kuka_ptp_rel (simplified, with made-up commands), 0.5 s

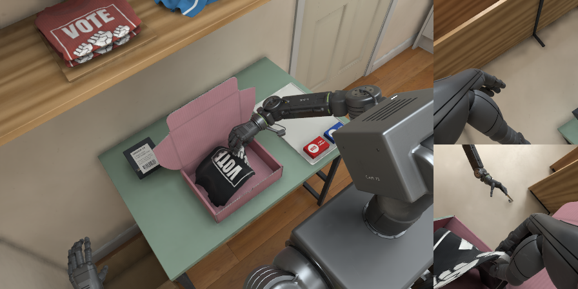R joints 60 32 -88 63 -16 54 67, 534 -32 946, 3 64 -76, -5 77 64, 13, tips 13 14 104, 18 41 105, 4 40 105, -11 38 102, -23 40 91. L joints -58 64 36 101 32 29 43, 444 486 1071, 79 -25 -56, -57 4 -82, 81, tips 13 11 103, 18 -89 104, 3 -90 105, -11 -90 102, -24 -88 86. Torso joints 822. Base. Camera 26 291 1875, 51 -26 -82, -58 -81 -11

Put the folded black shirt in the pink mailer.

R: PTP_REL {A1 -0.36, A2 -0.98, A3 -2.63, A4 -3.72, A5 -2.84, A6 -0.82, A7 0.04}
R: GRIP(0.0)
R: SET_ring({ring_x 0.2, ring_y -1.2, ring_z -1.0})
